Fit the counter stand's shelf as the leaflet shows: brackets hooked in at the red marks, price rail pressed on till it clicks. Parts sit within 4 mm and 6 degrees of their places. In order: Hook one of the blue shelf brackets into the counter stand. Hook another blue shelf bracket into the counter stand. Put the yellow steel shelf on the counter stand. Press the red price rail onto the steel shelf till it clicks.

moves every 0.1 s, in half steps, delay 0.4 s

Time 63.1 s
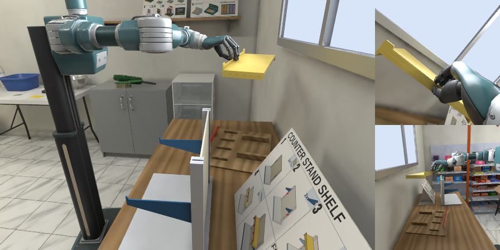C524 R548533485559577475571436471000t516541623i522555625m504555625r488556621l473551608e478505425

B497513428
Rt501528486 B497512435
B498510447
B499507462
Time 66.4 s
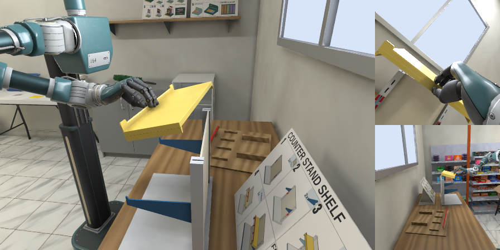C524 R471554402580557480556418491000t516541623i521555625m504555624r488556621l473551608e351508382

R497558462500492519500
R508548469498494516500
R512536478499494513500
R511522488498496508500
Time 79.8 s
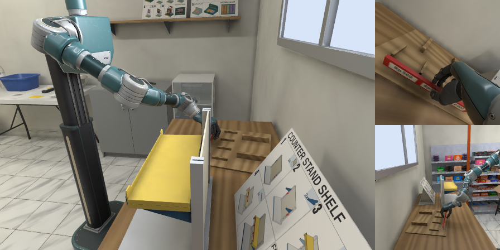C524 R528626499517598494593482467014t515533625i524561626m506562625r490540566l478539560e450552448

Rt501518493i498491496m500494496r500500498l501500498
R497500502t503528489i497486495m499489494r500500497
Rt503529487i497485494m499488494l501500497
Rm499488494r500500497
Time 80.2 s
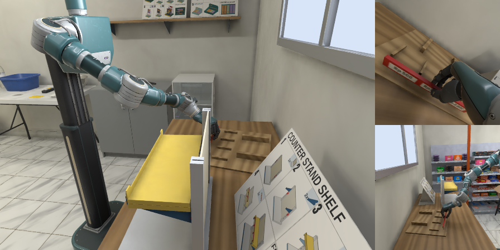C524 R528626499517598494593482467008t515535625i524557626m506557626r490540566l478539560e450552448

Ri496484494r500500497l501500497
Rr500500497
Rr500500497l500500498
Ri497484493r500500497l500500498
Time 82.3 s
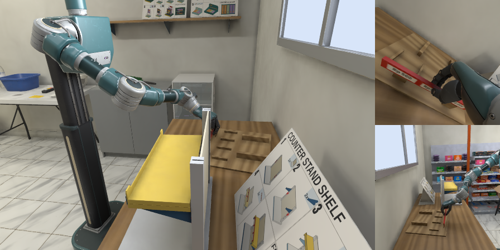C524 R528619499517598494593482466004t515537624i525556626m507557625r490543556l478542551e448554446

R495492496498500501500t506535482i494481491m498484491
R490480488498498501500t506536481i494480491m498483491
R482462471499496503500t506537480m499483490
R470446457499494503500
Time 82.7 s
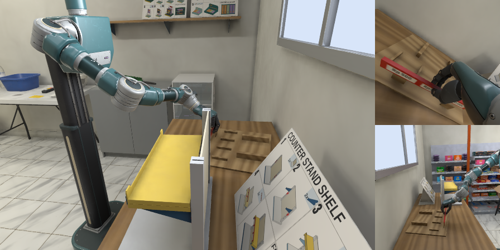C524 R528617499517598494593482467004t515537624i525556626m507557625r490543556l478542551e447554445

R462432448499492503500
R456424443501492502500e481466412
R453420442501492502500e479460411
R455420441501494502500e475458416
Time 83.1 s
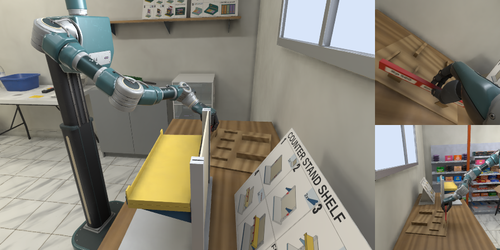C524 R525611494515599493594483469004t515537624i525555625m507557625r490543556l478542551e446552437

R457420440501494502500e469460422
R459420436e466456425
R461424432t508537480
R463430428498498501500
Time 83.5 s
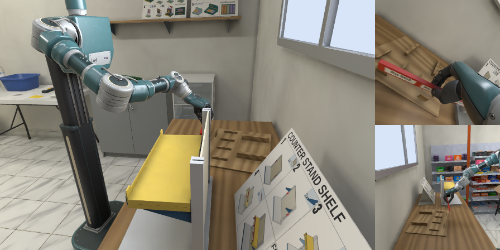C524 R517598484515599495595484473004t515537624i525555625m508557625r490543556l478542551e443547423

R465436423
R464442418498498501500e438456430
R460450412e427456431
R457458407e416458433
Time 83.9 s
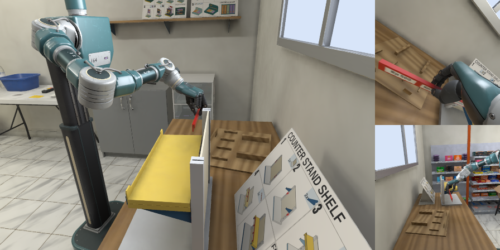C524 R509582470515599496596484475004t515537624i525555626m508557625r490543556l478542551e436539408

R454468403e405464438
R454476403500498500500e398466445
R453482404e393466452
R450488404501498502500
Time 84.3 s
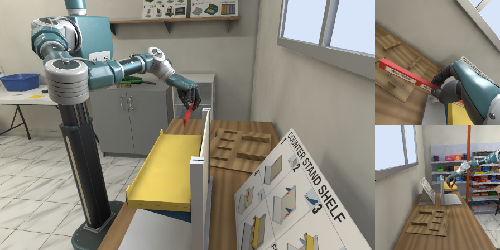C524 R501571450515599495596484476004t515537624i525555626m508556625r490543556l478542551e420529391

R447498403499498503500
R446504402
R447510403500498500500
R447514406503498501500
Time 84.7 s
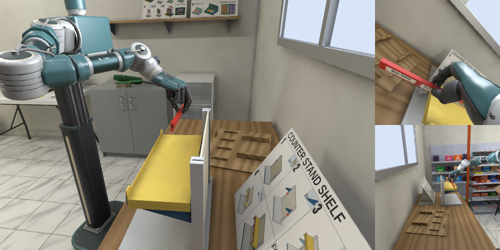C524 R493567433515599495596484477004t515537624i525555626m508556624r490543556l478542551e405523383

R446518409
R445520412501498502500t508538480i494480490
R449522417
R453522428502498499500
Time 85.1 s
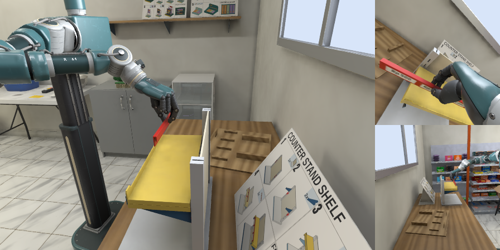C524 R481569410514599496597486479004t515537624i525555626m508556624r490543556l478542551e378516378

R466516448
R479508471
R491502489
hold
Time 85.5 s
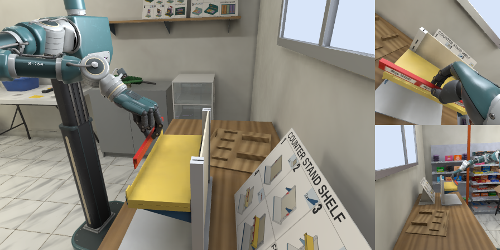C524 R472573395513599497597487480004t516537624i526554625m508556625r490543556l478542551e365512379

hold
hold
hold
Rt509538479
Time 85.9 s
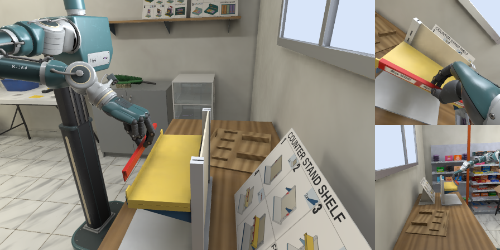C524 R469574388514599498597486480004t516537624i526554625m508556625r490543556l478542551e359510380

R499498506
hold
hold
R500500504
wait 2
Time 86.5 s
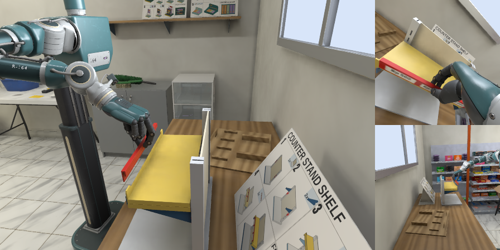C524 R469574388514599498597486480004t516537624i526555625m508556624r490543556l478542551e359510380

R501504502501500502500
R504508500
R511516498500500504500
R513520499500500504500
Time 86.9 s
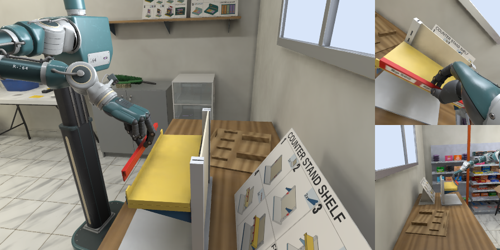C524 R469575389514599498597486480004t517537624i526555625m508556624r490543556l478542551e359510380

R512520500
R507518500501500502500
R504514502
R499514503
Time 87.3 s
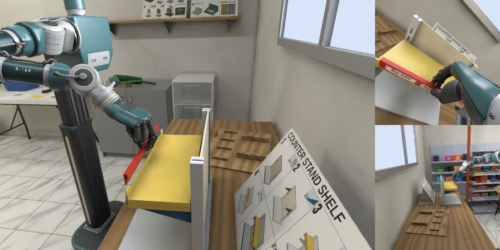C524 R470577388512599499597488480004t517537624i526555625m508556624r490543556l478542551e361511380

R499514503
R499514503
R499512503
R499508503
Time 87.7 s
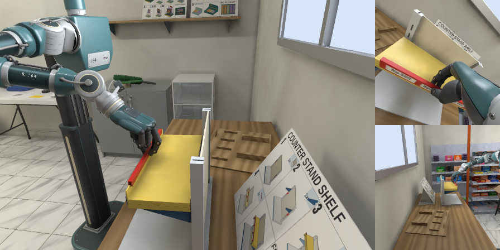C524 R472581388510599500597490480004t517537624i526555625m508556624r490543556l478542551e364513379

hold
hold
R498506504
R498510504
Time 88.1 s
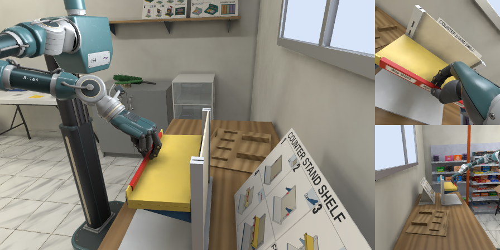C524 R472584388510599500597490480004t517537624i526555625m508556624r490543556l478542551e365513379

R498514504
R499520503
R498524501
R497528502
R497534502500500504500t504537480i494482492m497484492
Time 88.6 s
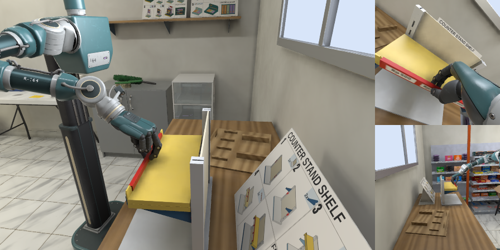C524 R472584388511599500597489480004t517537624i526555625m508556624r490543556l478542551e365514379

R498536501
R498536501
R498534501i497481490
R498526501
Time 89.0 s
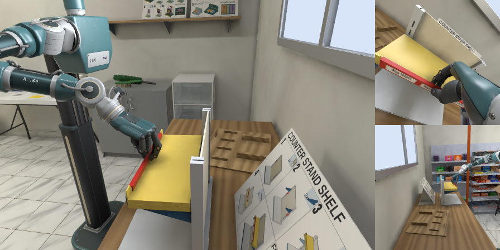C524 R472584388512599499597488480003t516537624i526555625m508556624r490543556l478542551e365514379

R498518501
R498510501
R499502503
R499496503
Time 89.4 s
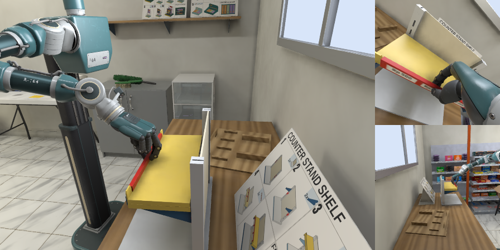C524 R472585388512599499597488480003t515538624i523555625m509556624r490543556l478542551e365514379

R499490503
R499490503500498500500
hold
hold
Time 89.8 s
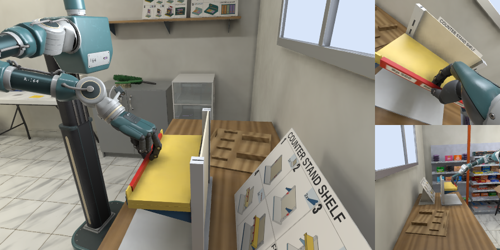C524 R472584388510600500597490480004t516538624i524555625m509557624r490543556l478542551e365514379

R498494504
hold
R499498506
R500504504
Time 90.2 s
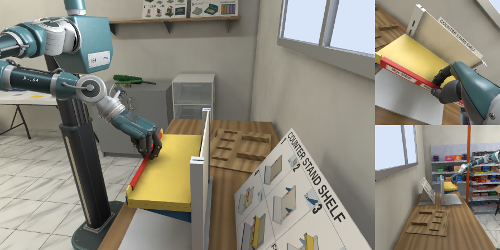C524 R472584388509600500598491481004t516538624i524556625m509557624r490543556l478542551e365514379

R502506506t502520492i498490496m497491496
Rt500501500i500500501m500499500
Rt500499500i500501500m500501500
R499500503t500499500i499501500m501502500
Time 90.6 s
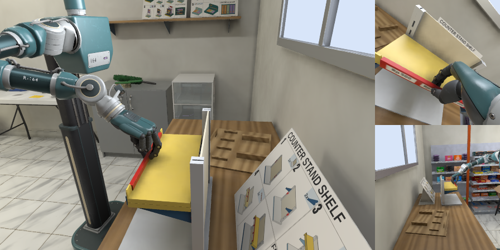C524 R472584388509600500598491481004t516538624i524556625m509557625r490543556l478542551e365514379

Rt500499499i500502499m501502499
Rt500498499i500503499m501503499
Rt500492499i500508499m499508500r500500503l501498502
Rt500492500i500508500m498506501r500499504l500499503
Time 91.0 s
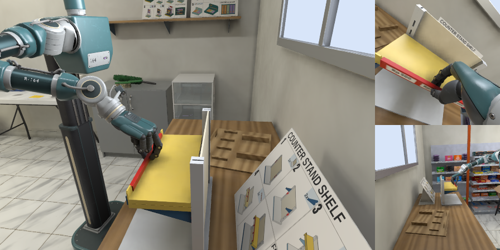C524 R472584388510600500598491481008t516535625i525557626m509558625r490543556l478542551e365514379

Rt499495501m498504501r500498507l500498505
Rm498501501l500499504
Rr500501503l500500503
Rm499500500r500500502l501500502
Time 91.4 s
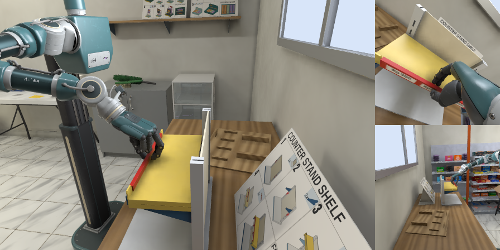C524 R472584388510600500598491481019t516530624i524563625m510564624r490543558l479541552e365514379

Rm499500500r500500502l501499502
Rl500500502
Rr500499501l500500501
Rr500499501l500500501
R499492503
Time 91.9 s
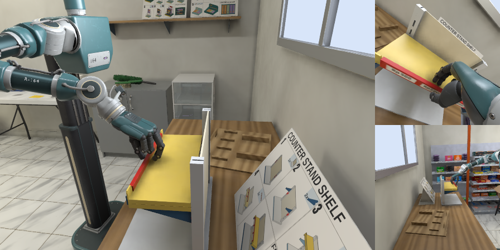C524 R472584388510600500598491481025t515527625i524566625m507566625r490541565l479539558e365514379

R498486504
R498474504
R494464506
R490446511
R485434517
R478426521
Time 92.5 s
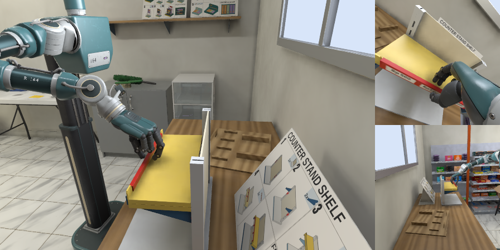C524 R472583388510600500598491481025t515527625i524566625m506566625r490540566l479539560e365514379

R474422522
R474424522
R476430522
R483448518
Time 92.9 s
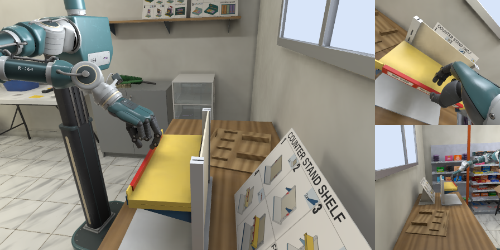C524 R470572389510600500598490480025t515527625i524566625m506566625r490540566l479539560e360510380

R489464512
R493484507
hold
hold
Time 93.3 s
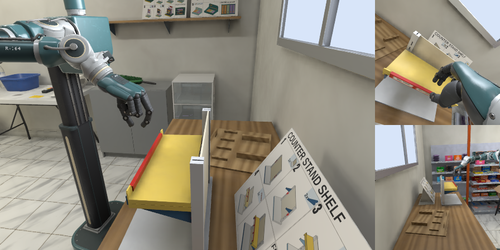C524 R466559393510600500598490480025t515527625i524566625m506566625r490540566l479539560e356507381

hold
hold
hold
hold
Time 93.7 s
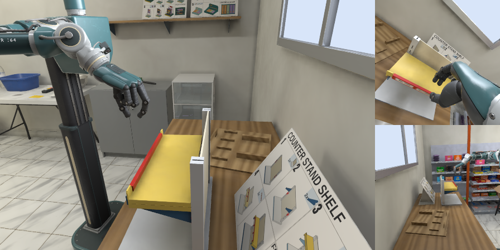C524 R464554394510600500598490480025t515527625i524566625m506566625r490540566l479539560e355506381

hold
hold
hold
hold
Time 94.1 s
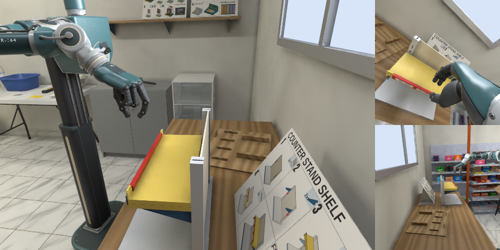C524 R464554394510600500598491480025t515527625i524566625m506566625r490540566l479539560e355506381

hold
hold
hold
hold
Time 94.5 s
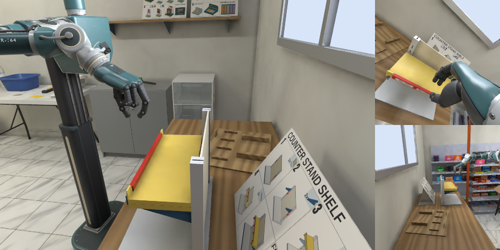C524 R464554394510600500598491480025t515527625i524566625m506566625r490540566l479539560e355506381

done
